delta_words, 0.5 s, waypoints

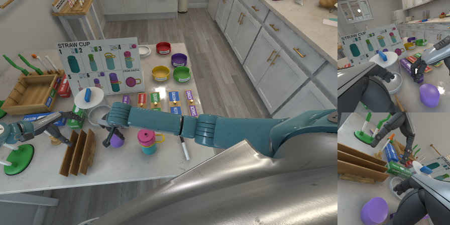R -243 579 303, 0 100 0, -83 0 55, 96, tips 15 -8 124, 21 102 125, 4 102 125. L -376 531 282, 48 88 0, -1 0 -100, 95, tips 15 8 124, 21 -102 126, 4 -103 125. Base. Camera 1568, 0 82 57, 100 0 0

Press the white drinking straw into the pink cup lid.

R left 10 down 27 away 2 ccw 7 tipleft 1 open 1t500500500i501500500m500500500 L left 141 up 47 away 25 tipaway 3 cw 14 tipleft 23 open 1t500501500i500498500m500500500
